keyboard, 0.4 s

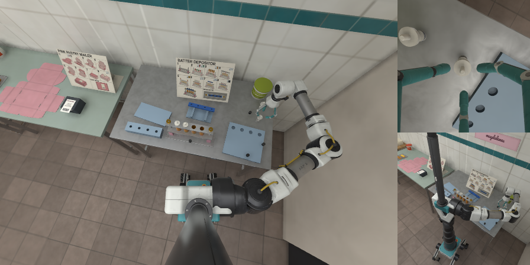R 448 977 519, 0 100 0, -30 0 -96, 49, tips 0 -31 200, 27 15 199, -27 16 200. Base. Head 0 69. Camera 1096, -1 93 36, 100 1 0

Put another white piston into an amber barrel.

> a2 f20 w1
